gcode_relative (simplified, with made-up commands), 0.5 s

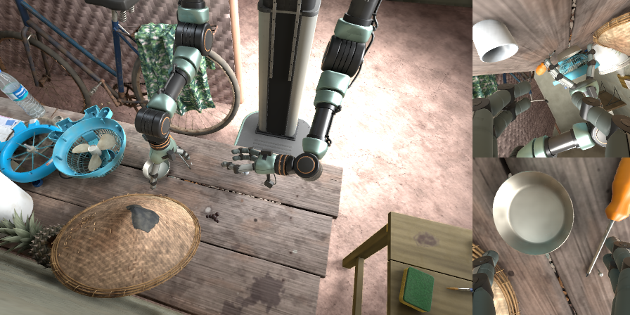R 509 -258 727, 6 -8 -100, -93 35 -8, 126, tips 0 -76 146, 12 74 146, -12 74 147. L 452 -54 781, -3 -96 -27, 86 -16 49, 50, tips 0 34 146, 12 -33 146, -12 -33 147. Camera 856 131 1497, -49 -21 -85, -28 96 -7

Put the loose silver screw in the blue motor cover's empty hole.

T1 G91 G1 X0.1 Y-0.5 Z11.5
